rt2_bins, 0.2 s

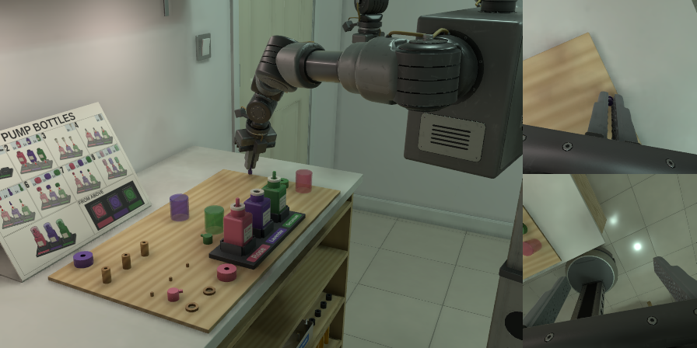R 489 -312 298, 0 0 -100, 0 -100 0, 110. L 697 -31 48, 34 -16 -93, -42 -91 0, 7. Base. Camera -285 1118 595, 59 -72 -36, -77 -63 0

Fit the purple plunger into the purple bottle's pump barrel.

0 128 128 128 128 128 128 0 123 134 139 128 128 125 255 128 128 128
